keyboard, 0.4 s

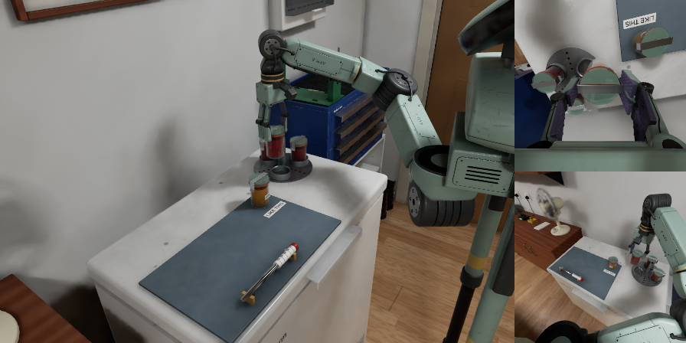R 24 472 1065, 0 100 0, -76 0 -66, 63. Base. Camera 659, -3 50 87, 100 6 0

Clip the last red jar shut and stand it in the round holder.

> d14 f52 w36 q10 x10
